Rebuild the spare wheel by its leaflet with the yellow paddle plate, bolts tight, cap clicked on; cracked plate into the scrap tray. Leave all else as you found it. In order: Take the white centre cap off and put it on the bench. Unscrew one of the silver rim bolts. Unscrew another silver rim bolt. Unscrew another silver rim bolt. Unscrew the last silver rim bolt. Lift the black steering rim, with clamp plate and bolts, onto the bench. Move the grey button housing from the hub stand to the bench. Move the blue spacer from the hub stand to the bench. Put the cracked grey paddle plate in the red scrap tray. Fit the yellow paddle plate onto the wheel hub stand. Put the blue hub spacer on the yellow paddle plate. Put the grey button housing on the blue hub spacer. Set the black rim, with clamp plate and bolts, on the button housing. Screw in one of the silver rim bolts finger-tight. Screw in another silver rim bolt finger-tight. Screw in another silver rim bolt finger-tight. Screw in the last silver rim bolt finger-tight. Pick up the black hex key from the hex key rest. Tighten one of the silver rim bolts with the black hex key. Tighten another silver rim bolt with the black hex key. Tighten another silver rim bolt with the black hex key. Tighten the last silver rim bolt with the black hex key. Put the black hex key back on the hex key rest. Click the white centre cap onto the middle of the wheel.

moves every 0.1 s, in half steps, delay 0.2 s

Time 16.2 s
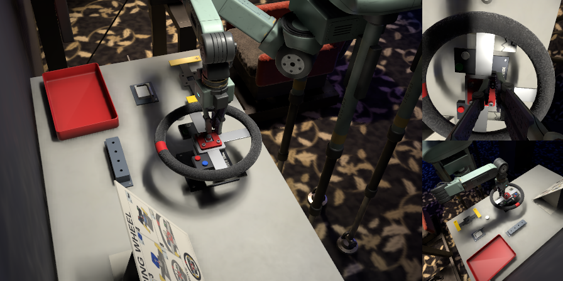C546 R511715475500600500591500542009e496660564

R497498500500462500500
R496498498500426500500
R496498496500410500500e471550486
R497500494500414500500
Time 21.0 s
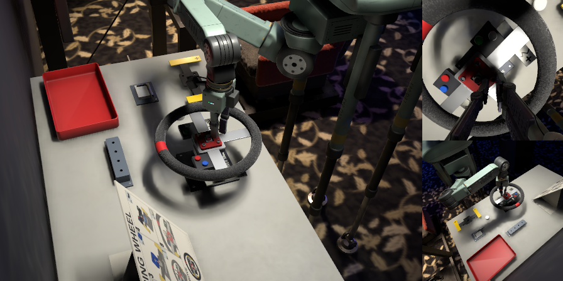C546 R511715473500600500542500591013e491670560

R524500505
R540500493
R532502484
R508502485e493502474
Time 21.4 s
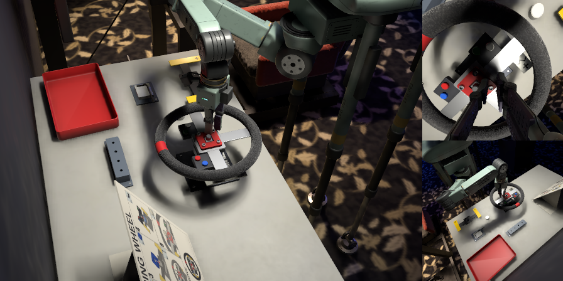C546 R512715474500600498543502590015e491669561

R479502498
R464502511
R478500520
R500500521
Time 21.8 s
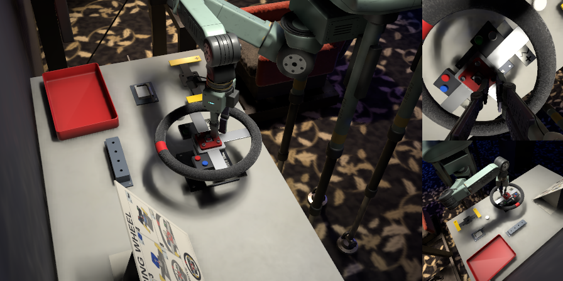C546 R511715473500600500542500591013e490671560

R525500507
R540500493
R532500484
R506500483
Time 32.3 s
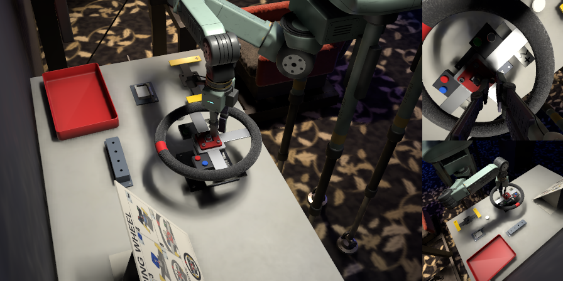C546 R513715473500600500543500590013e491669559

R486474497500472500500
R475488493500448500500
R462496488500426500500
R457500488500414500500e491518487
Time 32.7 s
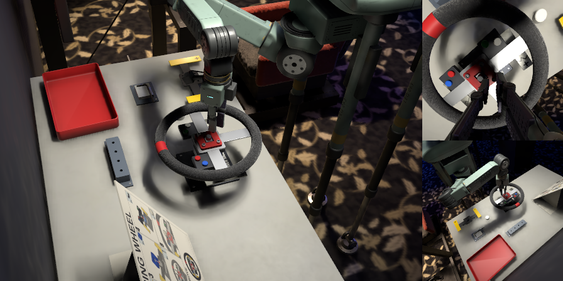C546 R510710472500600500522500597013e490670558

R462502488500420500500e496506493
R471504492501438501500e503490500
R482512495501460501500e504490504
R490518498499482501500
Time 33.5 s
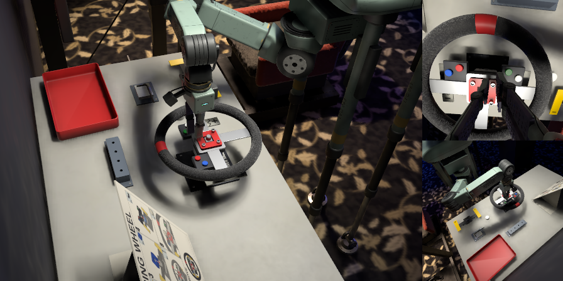C546 R501715469500600500458500591013e488674557

hold
hold
R500500500500500500487
hold
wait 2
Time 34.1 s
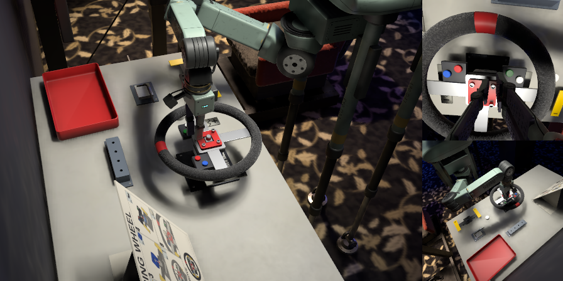C546 R501715469500600500458500591011e488674557

hold
hold
R501500499500480500500
R503500497500442500500e497506494
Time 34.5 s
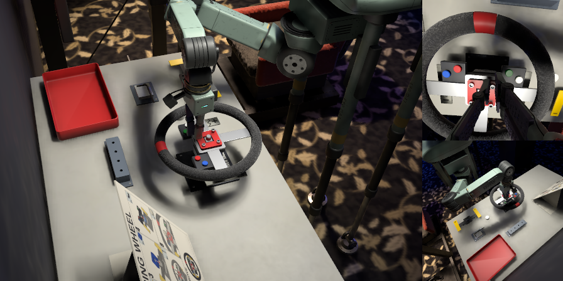C546 R501715470500600500458500591008e488674557

R504500496500414500500e499502496
R504500496500408500500
R504500496499428499500e497504497
R503500497499468499500
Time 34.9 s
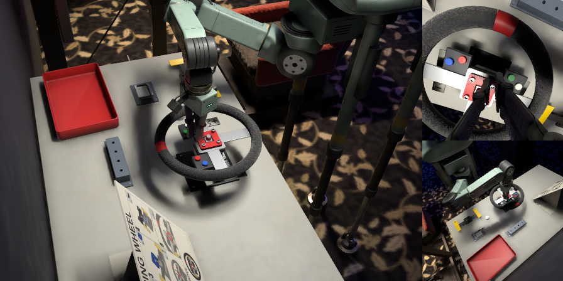C546 R501715469499600500422499562008e488676555

hold
hold
R500500500500500500500
hold
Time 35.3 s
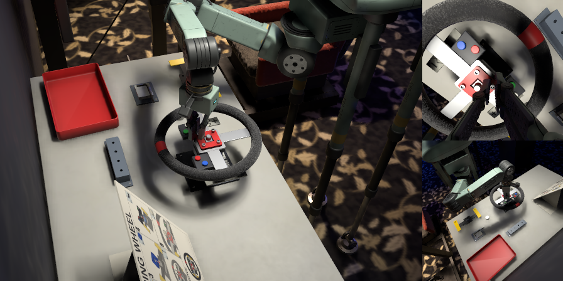C546 R501715469500600500409500542008e488675556

hold
hold
R500500500500502500510
R500500500500500500505
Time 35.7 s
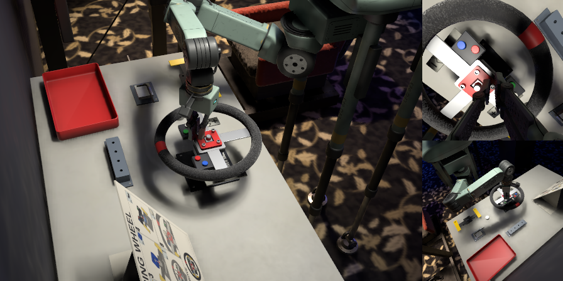C546 R501715469499600500409499542008e488675556

hold
hold
hold
R493500501
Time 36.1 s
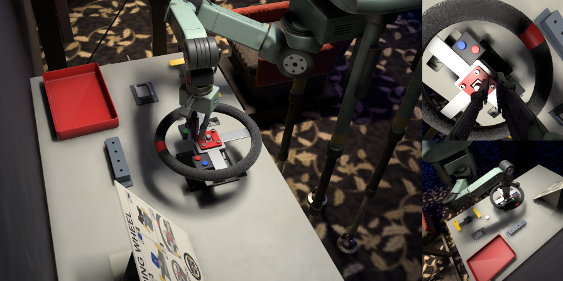C546 R501715469499600500409499542013e488675556

R486500502
R494502517499502499500
R506502533500502500500
R514502530
R519502512
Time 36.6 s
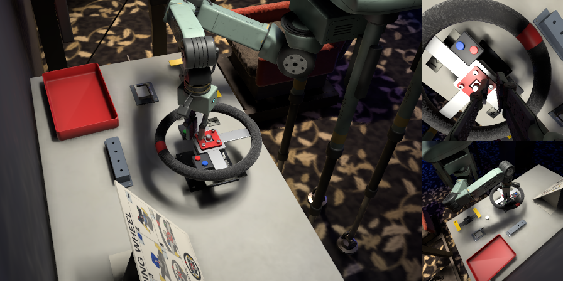C546 R501715470501600499410501543015e488676559

R506500483
R492500464
R480500472
R476502495
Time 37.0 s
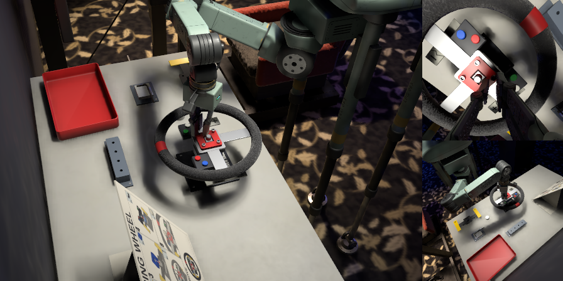C546 R503715471500600500410500543013e488675556

R491502519
R507502537
R516502532
R518502511
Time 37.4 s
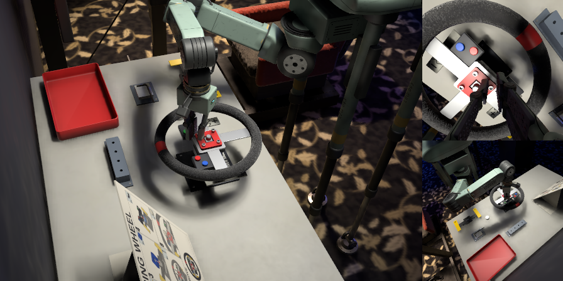C546 R501715470501600499409501543014e488675559

R508502485
R492500464
R479500471
R478502493
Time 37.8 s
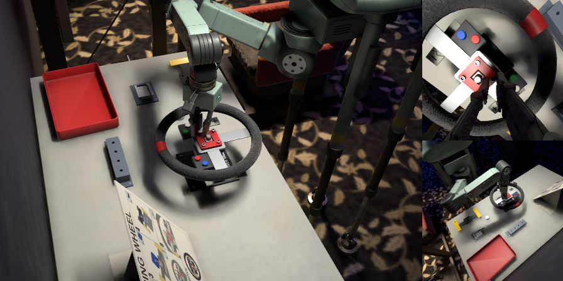C546 R503715471500600500410500543014e488674557

R492502521
R507502540
R516504532
R519502512
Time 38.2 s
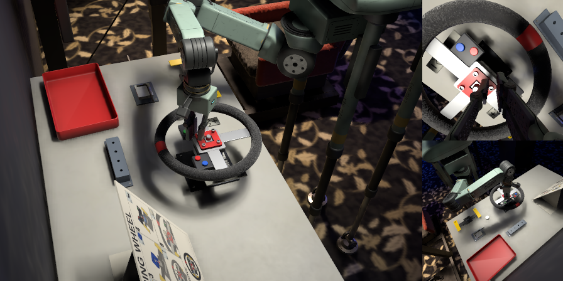C546 R501715470501600499409501543014e488675559

R506502483
R490500463
R480500472
R478500496
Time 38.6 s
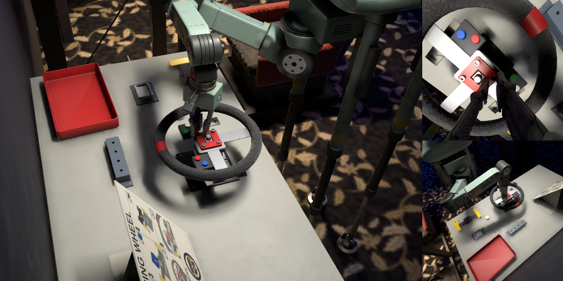C546 R503715471500600500410500543013e488674556

R491500522
R507500537
R516500532
R518500511
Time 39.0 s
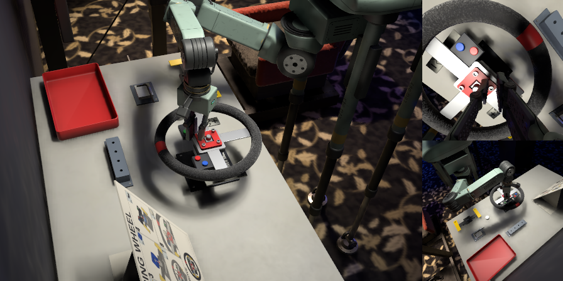C546 R501715470500600500409500542015e488675559

R506500483e495500477
R490500463
R480500472
R478502496
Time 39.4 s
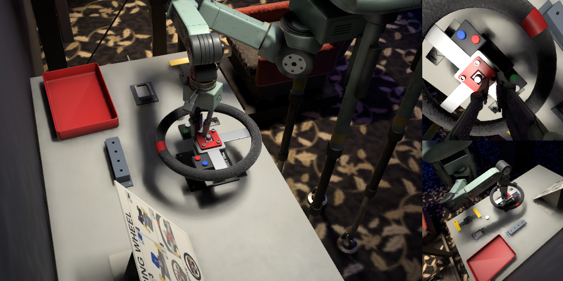C546 R503715471500600500410500543013e488675556

R491500522
R507500537
R516500532
R518500511
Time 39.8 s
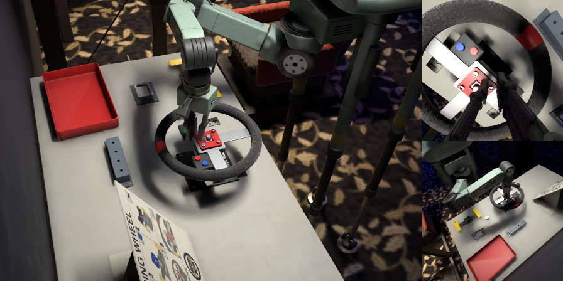C546 R501715470500600499409501542015e488675559

R506500483
R490500463
R480500472
R478502496
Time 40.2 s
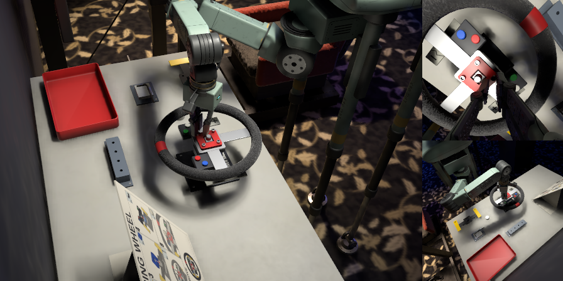C546 R503715471500600500410500543014e488674556

R491500522
R507500537
R516500532
R518500511
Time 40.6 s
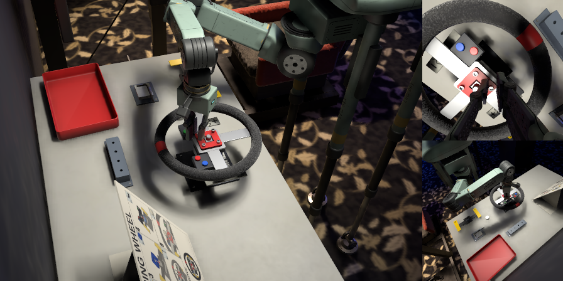C546 R501715470500600500409500542015e488675559

R506502483
R490502463
R480500472
R478500496
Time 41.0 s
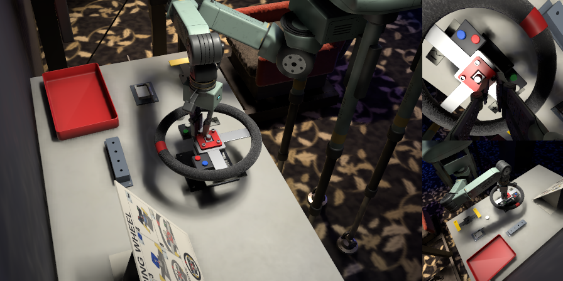C546 R503715471500600500410500543013e488674557

R491500522
R507500537
R516500532
R518500511
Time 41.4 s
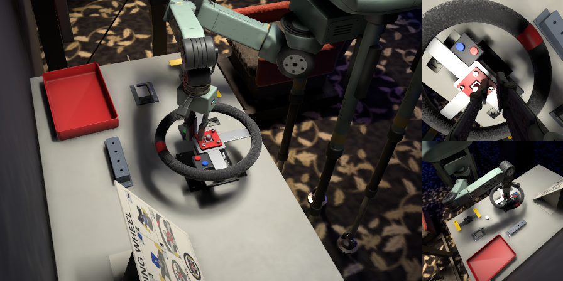C546 R501715470500600499409501542015e489675559

R506502483
R490502463
R480500472
R478500496
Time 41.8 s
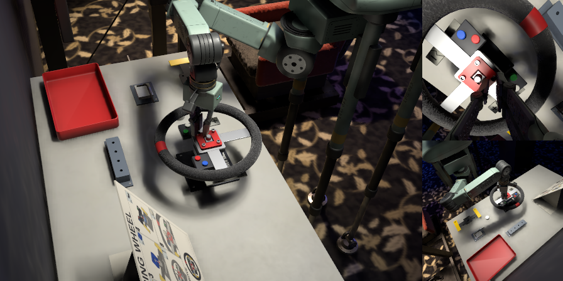C546 R503715471500600500410500543013e488674557

R491500522
R507500537e504508534
R516500532e503506524
R518500511
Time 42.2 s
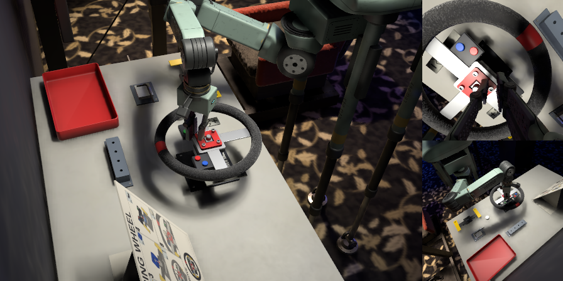C546 R501715469501600500409501543015e488674557

R506500483
R490500463
R480500472
R478502496
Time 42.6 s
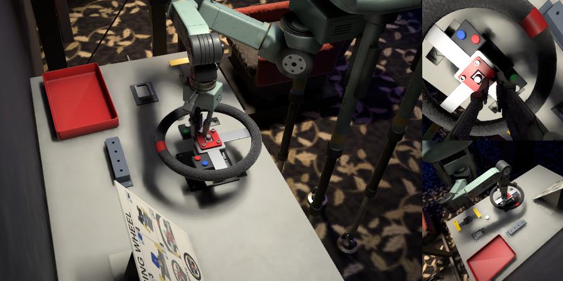C546 R503715471500600500410500543013e488674556

R491500522
R508500539
R516500529
R518500508
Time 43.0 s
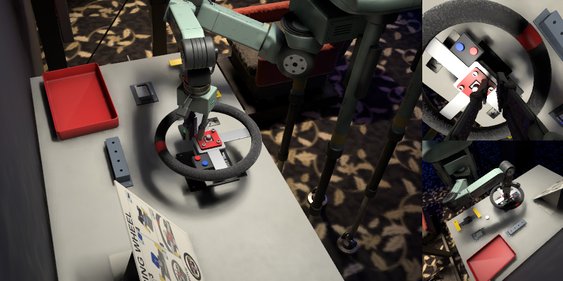C546 R501715470500600500409501542015e488675559

R507500480
R490500463
R480502475
R478500496
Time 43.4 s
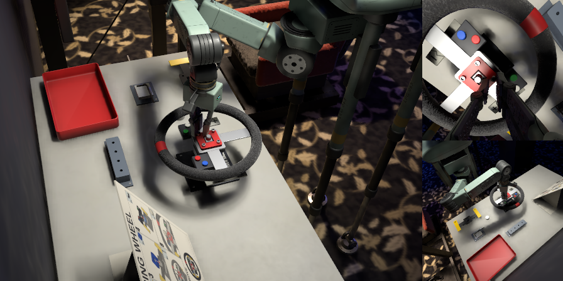C546 R503715471500600500410500543013e488674556

R491500522
R508500539
R517500530
R518500508
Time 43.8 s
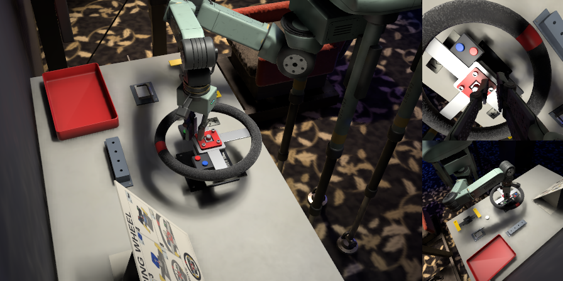C546 R501715470500600500409501542014e489675559

R514500495
hold
hold
hold
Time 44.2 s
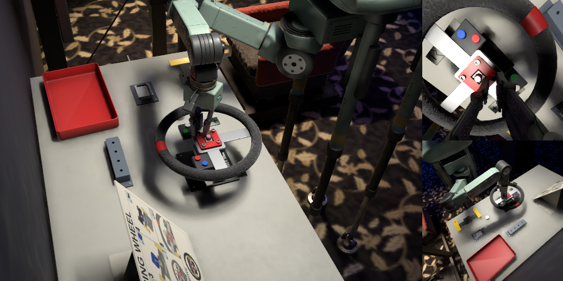C546 R504715473500600500410500543014e489674560

hold
hold
hold
R499500496
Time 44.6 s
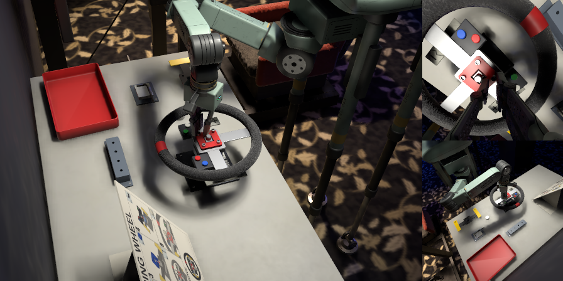C546 R504715473500600500410500543014e489674560

R493500493499500499493
R495500494
hold
hold
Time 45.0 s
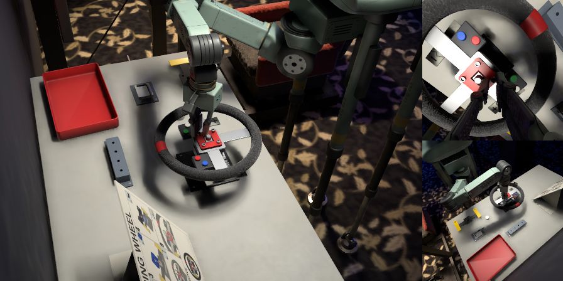C546 R503715472500600500410500543013e489674559

hold
hold
hold
hold
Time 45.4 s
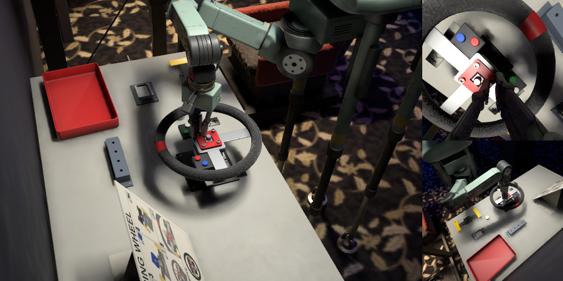C546 R503715472500600500410500543009e489674559

hold
R501496499
R501494499
hold
hold
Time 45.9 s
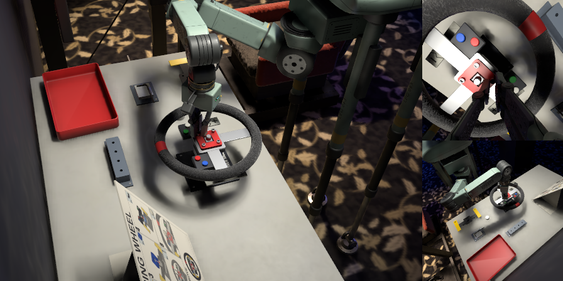C546 R503715472500600500410500543009e489674559

hold
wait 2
R497498500
hold
hold
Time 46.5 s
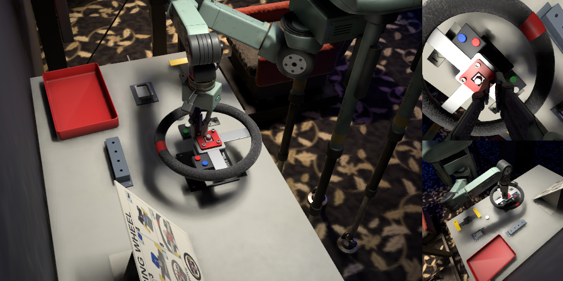C546 R503714472500600500410500543009e489674559

hold
R500504500
R500506500501500501504
R500504500
R500498500500498500500
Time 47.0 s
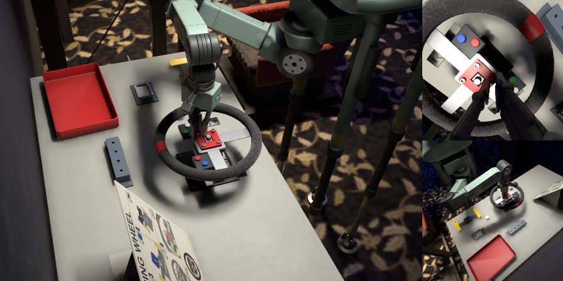C546 R503715472500600500410500543011e489674559

R501484499
R502470496500492500500
R503474486500470500500
R507486475500448500500
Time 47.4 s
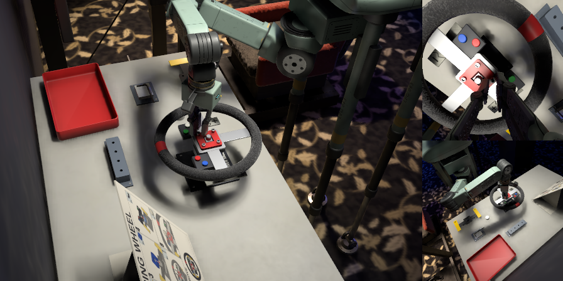C546 R503712471500600500408500540013e489672558

R509498462500426500500e495496462
R512500457500414500500e493500454
R512500462500424500500e492510456
R508504471500438500500e501492472
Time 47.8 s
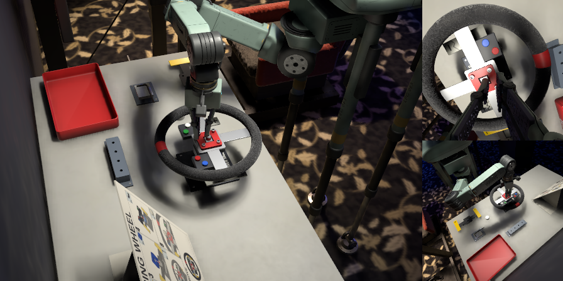C546 R504710465500600500400500498013e488673552

R505512482500460500500e505486490
R503518492500482500500
R500522497
R500522500
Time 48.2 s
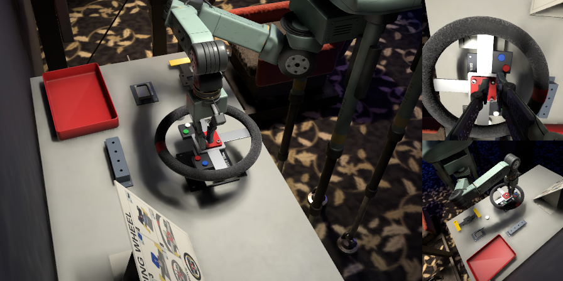C546 R506712459500600501409500458013e488672545

hold
R500502500
hold
hold
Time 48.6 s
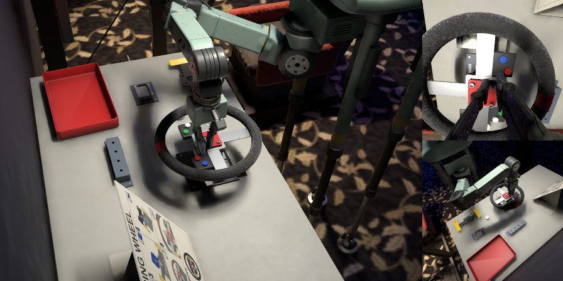C546 R506715459500600501409500458013e487673545

R500500500500500500487
hold
hold
hold
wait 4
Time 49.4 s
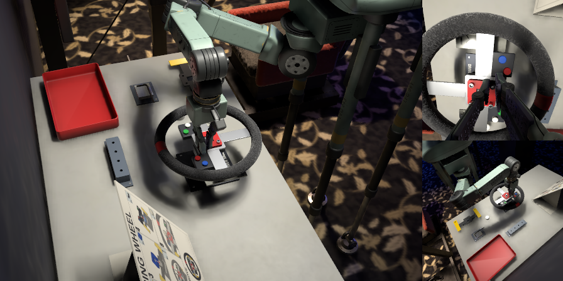C546 R506715459500600500409500458010e487674545

hold
hold
R501500501500478500500
R503500503500442500500
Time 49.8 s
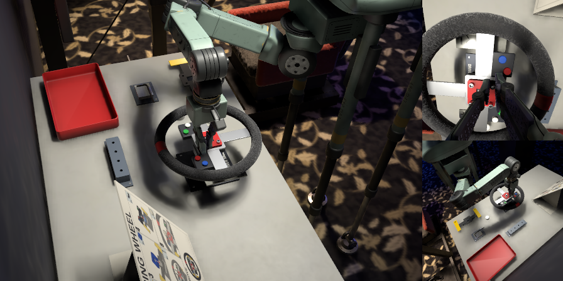C546 R506715459500600500409500458009e487674545

R504500504499416499500e498504504
R504500504499410499500
R503502503500430500500
R501502501501466501500
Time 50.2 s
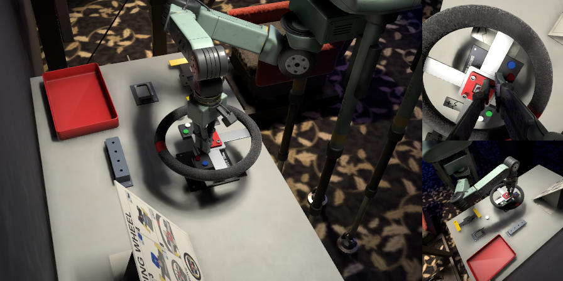C546 R507715460500600499444499417008e486676546

hold
hold
R500502500501500499510
R500502500501500499505
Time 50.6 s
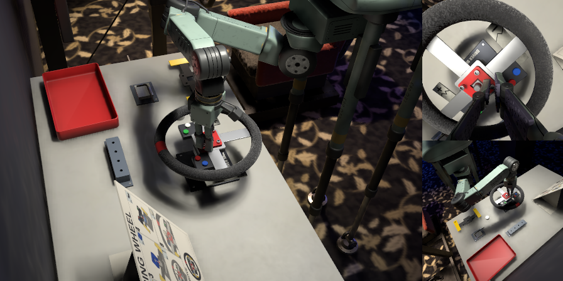C546 R507715460499600500458499409008e486677545

hold
R500500500
hold
R499500490
R495500483e502490490
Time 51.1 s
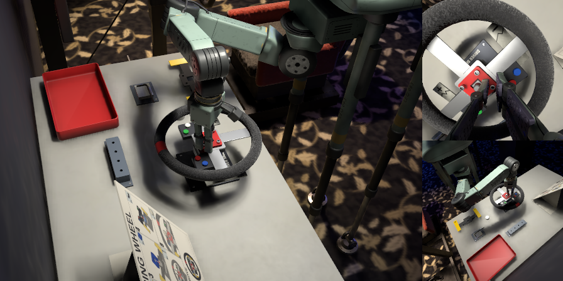C546 R507715460500600500458500409013e486677545

R479500495e507480510
R464500506e510474529
R471502516e508482533
R492502515
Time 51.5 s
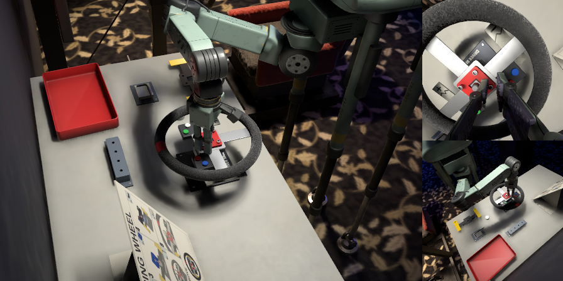C546 R505715460501600501458502409015e487674546

R520502504
R535500487499500501500
R524500478
R502500476
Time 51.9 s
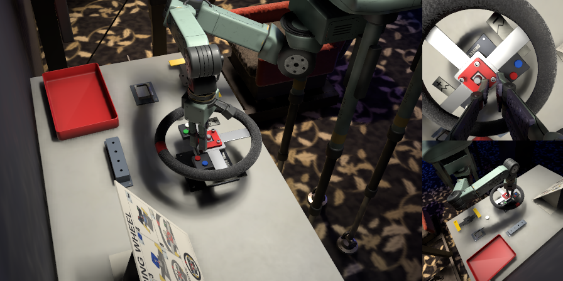C546 R505715461500600500457500409013e488672547

R475500493
R460500507
R470502514
R492502515
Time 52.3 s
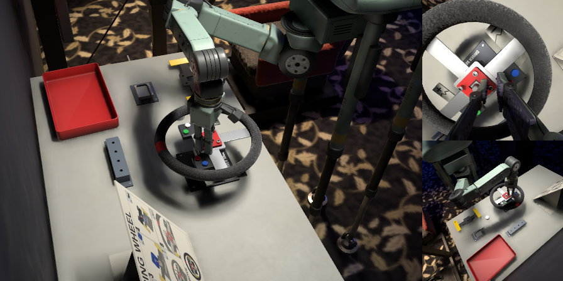C546 R505715460501600502458502409015e488673546

R521502502
R536500489
R525500477
R501500477
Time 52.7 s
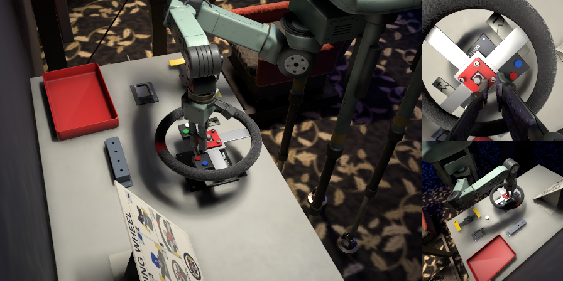C546 R505715461500600500457500410013e488672547

R475500493
R459500508
R465500518
R491500517
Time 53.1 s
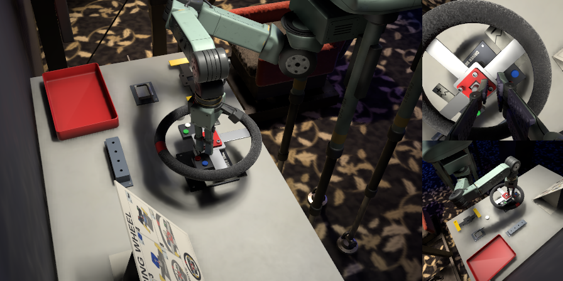C546 R506715460501600501458501409016e488672547

R520500504
R535500487
R524500478
R501500477
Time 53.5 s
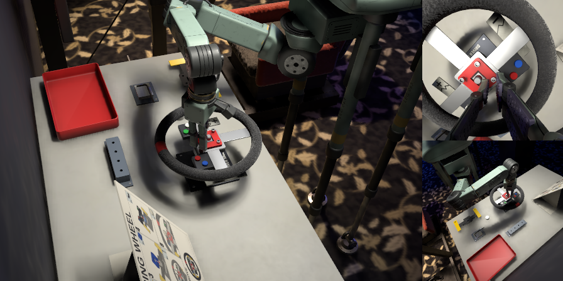C546 R504715462500600500457500410014e488672549

R475500493
R459500508
R467500517
R492500515
